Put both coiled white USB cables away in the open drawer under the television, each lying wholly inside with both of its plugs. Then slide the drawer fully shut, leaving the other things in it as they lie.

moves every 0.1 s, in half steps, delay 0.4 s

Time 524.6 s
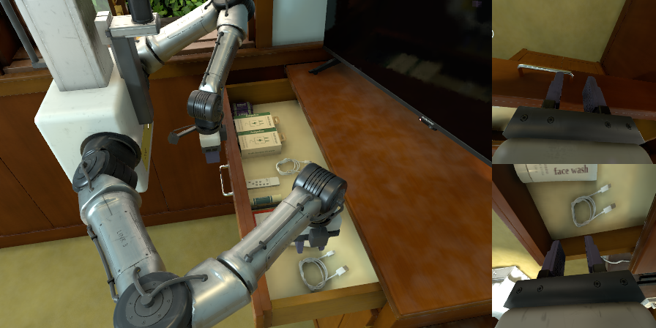C546 R525665346500600500599500513035e464622292 L467683431500600501485499599035e486597501

L575500510503500475500e491480500
L601498516505500467500
L616494517505500462500
L618492517507500459500
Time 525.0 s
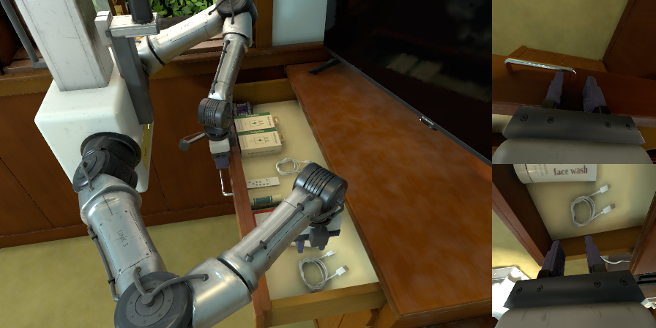C546 R525665346500600500599500513035e464621292 L474688432503600500485500599035e488602502

L616490517507500459500e495486493
L615490516507500459500e497490488
L616490517507500459500e501496489
L618488517507502459500e503502490
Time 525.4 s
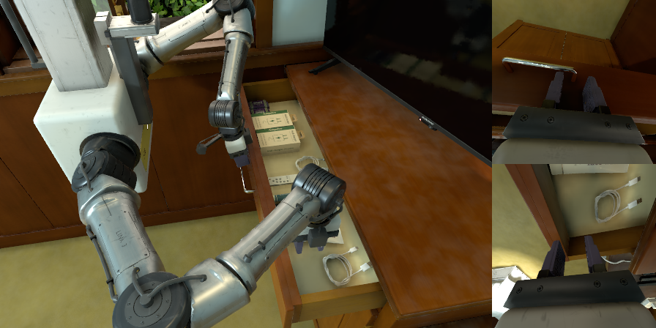C546 R525665346500600500599500513035e464622292 L492688435524597504485500599035e487599502

L618488517507500459500e504508491
L614488517506500461500e507512490
L604488515504500469500e508514493
L594490512502500479500e511526510
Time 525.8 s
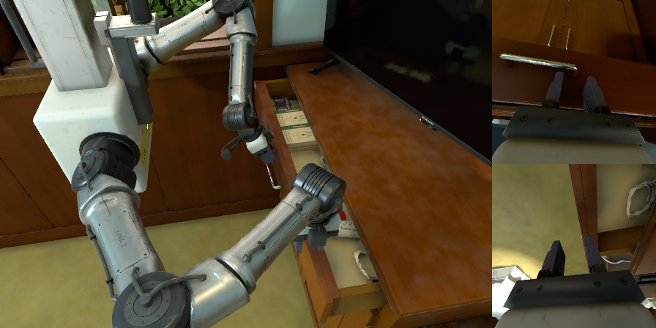C546 R525665346500600500599500513035e464621292 L513688438549587508485500599035e487598500

L573492511502502487500e512536521
L554494508e508528520
L531496504501500498500
L521496503
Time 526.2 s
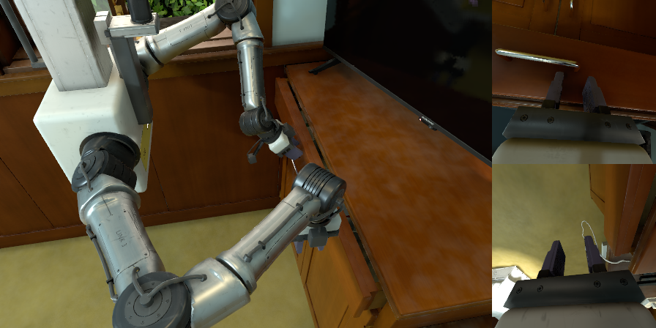C546 R525665346500600500599500513035e464621292 L533687441568573510485500599035e488600498

L514496503
L514496503
L516496503
L516496503
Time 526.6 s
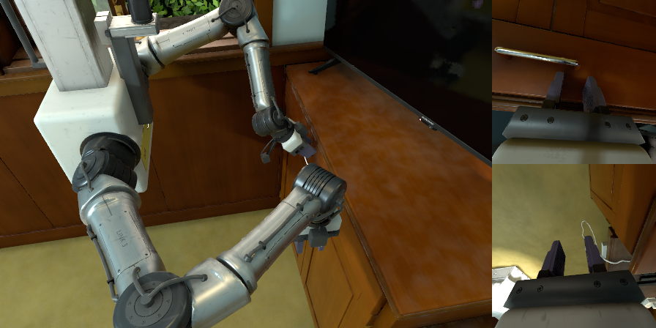C546 R525665346500600500599500513035e464622292 L541687442570571511485500599035e490606501

L516496503
L514496503
L516496503
hold
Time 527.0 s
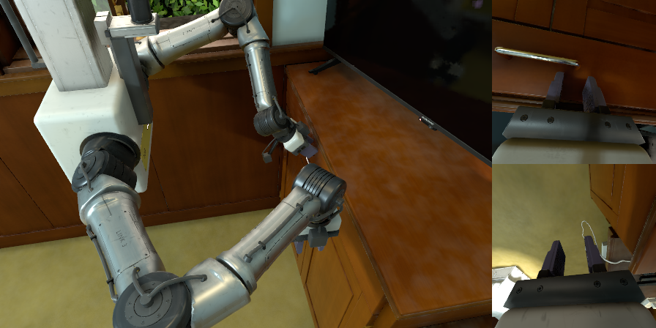C546 R525665346500600500599500513035e464622292 L543687443570571511485500599035e490606501

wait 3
R511496501
R513496502
R513496502
hold
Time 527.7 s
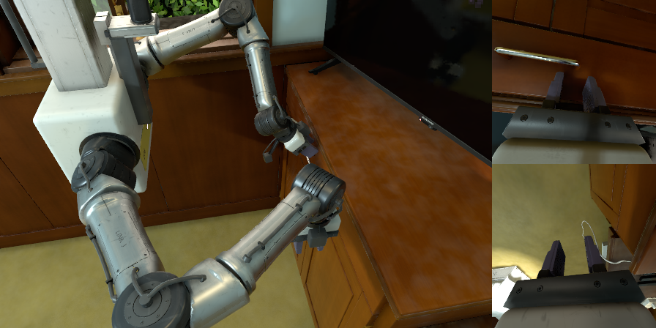C546 R525665346500600500599500513035e464622292 L543687443570571511485500599035e490606501

hold
hold
L504494500
L491490500
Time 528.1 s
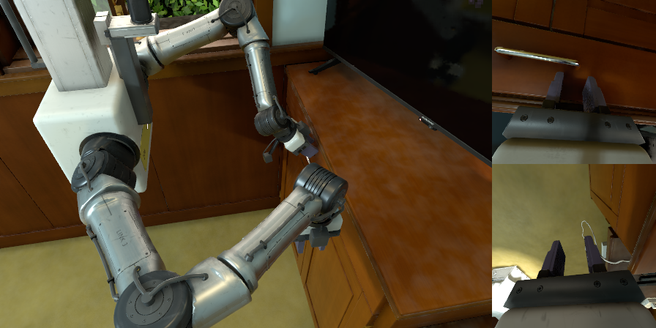C546 R526665346500600500599500513035e465621293 L543687443570571511485500599035e490606501

L461482494
L429480490e488470501
L413480487e487466494
L419482487e488470492
L441486489e491478491
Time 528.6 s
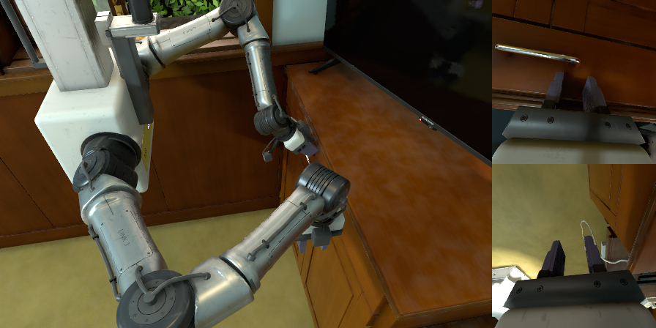C546 R527665346500600500599500513035e465621293 L543686443570570511485500599035e490606501

L462490495
L481496498
hold
hold
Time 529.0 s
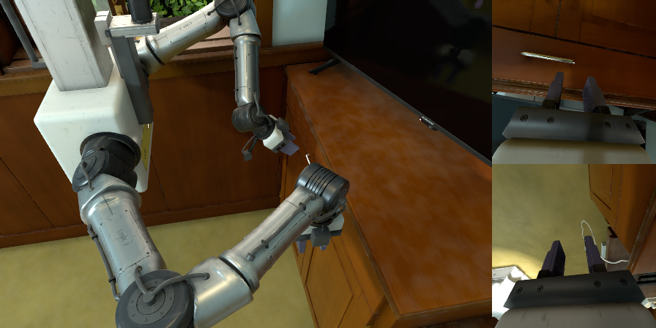C546 R526665346500600500599500513035e465621293 L526681440570570510486500599035e487600501

hold
hold
hold
hold
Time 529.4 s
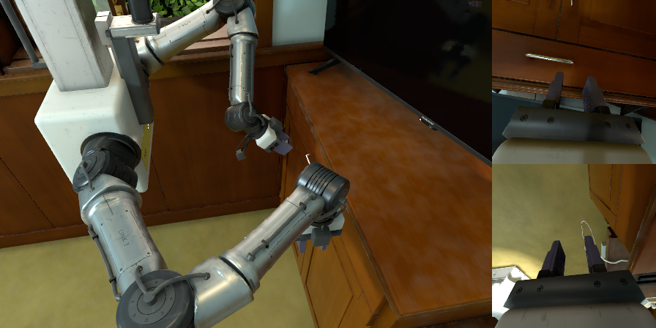C546 R527665346500600500599500513035e465621293 L523680440570570510485500599035e487598500

hold
hold
hold
hold
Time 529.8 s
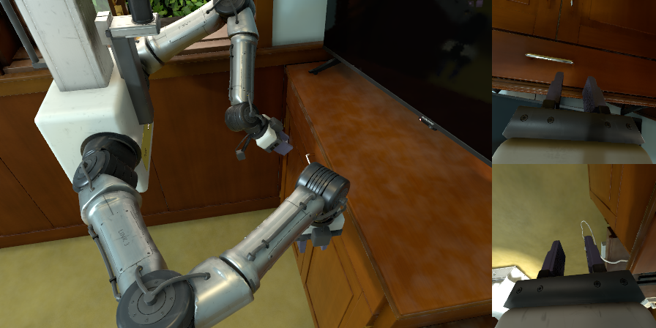C546 R527665346500600500599500513035e465621293 L523680440570571510485500599035e487598500

hold
hold
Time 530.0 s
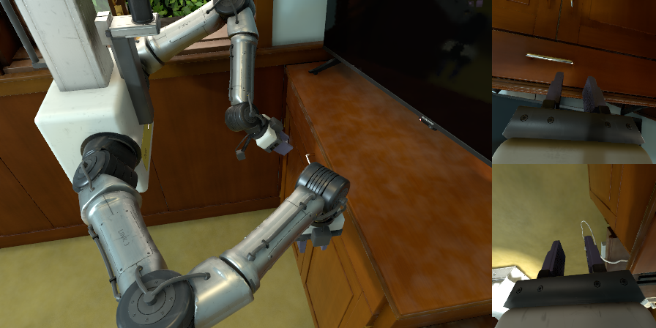C546 R527665346500600500599500513035e465621293 L523680440570571510485500599035e487598500

hold
hold
hold
hold
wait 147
done
